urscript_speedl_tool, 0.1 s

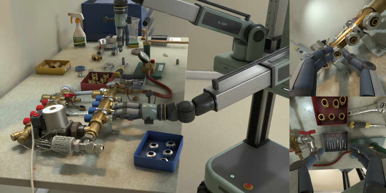R -104 409 1390, 1 100 0, 14 0 99, 70, tips 0 -44 144, 12 43 145, -12 43 145. L -106 534 984, -99 7 11, 12 75 65, 24, tips 0 22 145, 12 -20 146, -12 -18 146. Camera 1361, 0 43 90, 100 1 0

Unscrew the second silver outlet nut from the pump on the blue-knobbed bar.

speedl(in_tool([0.000, 0.000, 0.000, 0.00, 0.00, 0.00]), a=5) # right
rq_move(114) # right
set_thumb([0.000, 0.000, 0.000]) # right
set_index([0.000, 0.000, 0.000]) # right
set_middle([0.000, 0.000, 0.000]) # right
speedl(in_tool([-0.006, 0.004, -0.002, 0.00, -0.02, 0.12]), a=5) # left
rq_move(196) # left
set_thumb([0.000, 0.019, 0.003]) # left
set_index([0.000, -0.022, 0.003]) # left
set_middle([0.000, -0.023, 0.002]) # left
